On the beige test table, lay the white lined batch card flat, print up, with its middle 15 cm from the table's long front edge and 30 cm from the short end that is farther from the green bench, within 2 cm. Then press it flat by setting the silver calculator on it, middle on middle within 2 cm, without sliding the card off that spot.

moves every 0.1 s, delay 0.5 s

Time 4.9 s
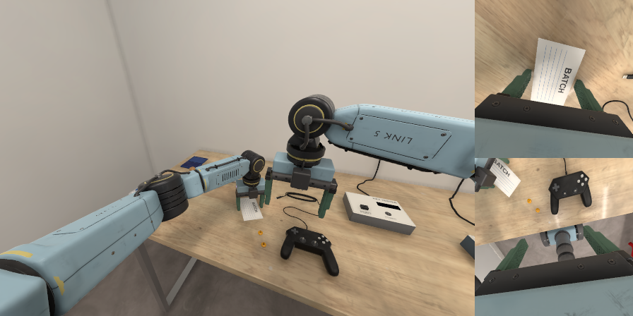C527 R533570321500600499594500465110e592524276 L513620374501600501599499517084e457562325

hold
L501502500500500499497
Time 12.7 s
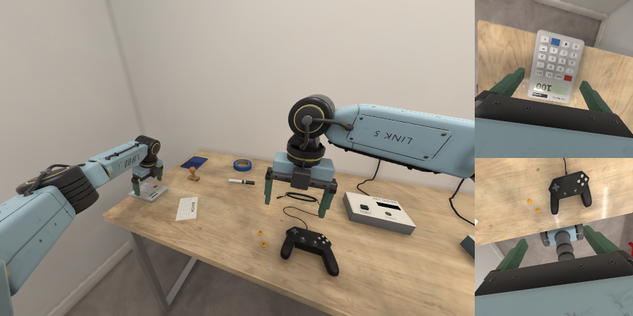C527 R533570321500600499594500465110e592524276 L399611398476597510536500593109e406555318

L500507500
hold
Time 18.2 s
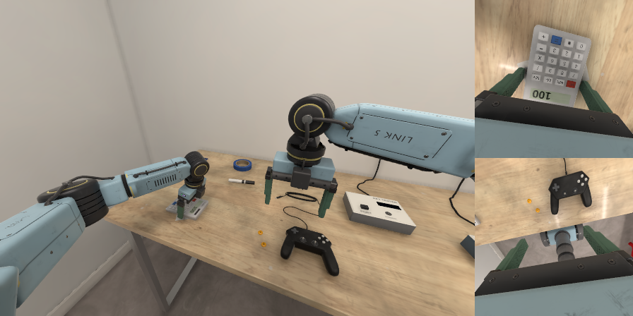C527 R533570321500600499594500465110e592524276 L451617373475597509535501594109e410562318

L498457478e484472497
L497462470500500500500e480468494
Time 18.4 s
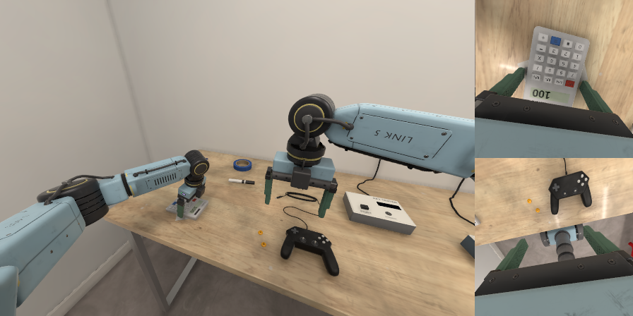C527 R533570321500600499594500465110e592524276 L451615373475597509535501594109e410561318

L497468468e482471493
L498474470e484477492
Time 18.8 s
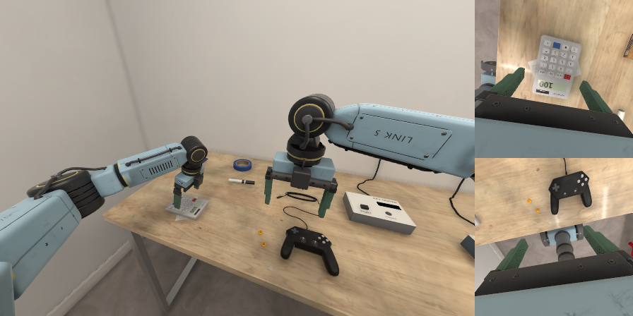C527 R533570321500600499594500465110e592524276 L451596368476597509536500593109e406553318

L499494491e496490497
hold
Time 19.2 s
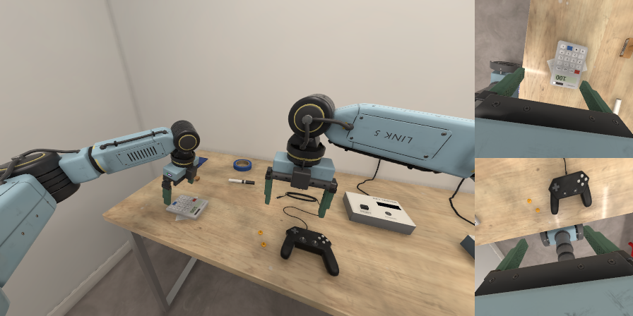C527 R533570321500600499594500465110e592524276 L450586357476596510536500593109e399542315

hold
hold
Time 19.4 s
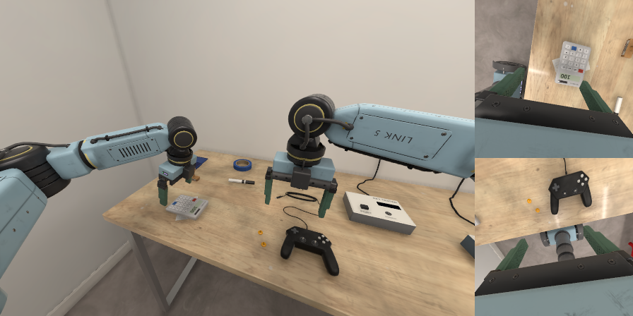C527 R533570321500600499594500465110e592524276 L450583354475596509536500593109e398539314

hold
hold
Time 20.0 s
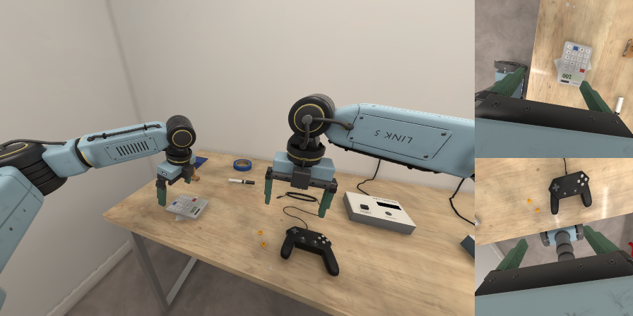C527 R533570321500600499594500465110e592524276 L450583353476597509536500593109e398539314

hold
hold
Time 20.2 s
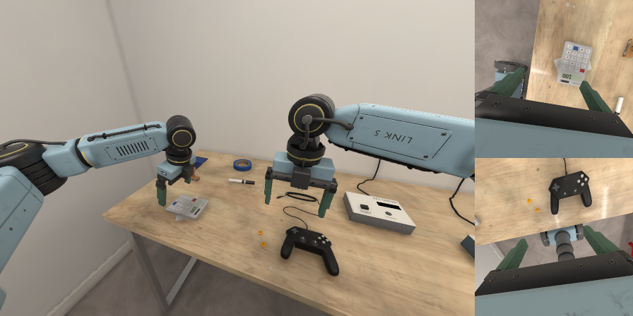C527 R533570321500600499594500465110e592524276 L450583353476597509536500593109e398539314

hold
hold
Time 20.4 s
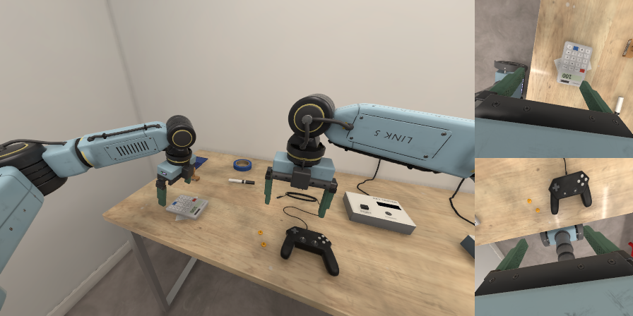C527 R533570321500600499594500465110e592524276 L450583353476597509536500593109e398539314

done
